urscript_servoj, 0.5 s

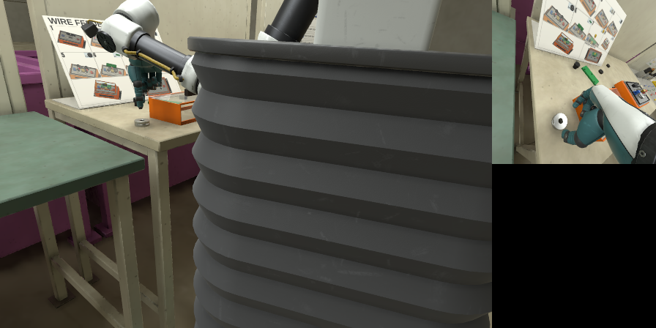R joints 18 -5 93 -37 -90 55, 488 -292 917, 0 0 -100, 49 -87 0, 33, tips 15 14 124, 15 80 125, 6 43 74, -10 40 66, -21 39 60. Torso joints 417. Base. Camera -6 410 1089, 25 -89 -38, -96 -29 6
servoj([0.3136, -0.0815, 1.6208, -0.6371, -1.5678, 0.9525])
rq_move(168)
set_thumb([0.015, 0.014, 0.124])
set_index([0.015, 0.080, 0.125])
set_middle([0.006, 0.043, 0.074])
set_ring([-0.010, 0.040, 0.066])
set_little([-0.021, 0.039, 0.060])
set_torso([0.417])
set_base([0.000, 0.000, 0.0000])

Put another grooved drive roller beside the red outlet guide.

servoj([0.2851, -0.0793, 1.5423, -0.6360, -1.4797, 1.0101])
rq_move(153)
set_thumb([0.015, 0.011, 0.124])
set_index([0.015, 0.084, 0.125])
set_ring([-0.010, 0.040, 0.065])
set_base([0.000, 0.000, 0.0002])
